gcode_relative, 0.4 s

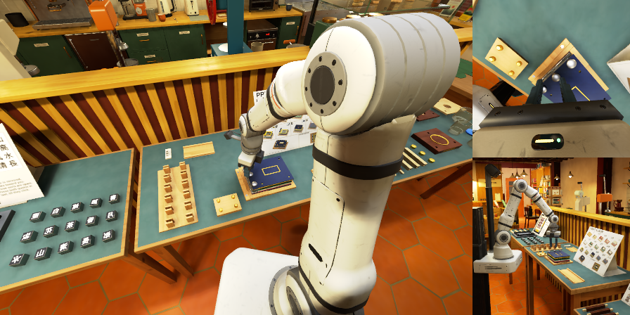R 434 180 97, 0 0 -100, 96 -27 0, 34. Base. Head 9 49. Camera 1 162 667, 65 10 -75, 16 -99 0

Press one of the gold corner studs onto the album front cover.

G91 G1 X-54.2 Y35.3 Z-9.8 A-0.1 B0.3 C28.8 S25.6
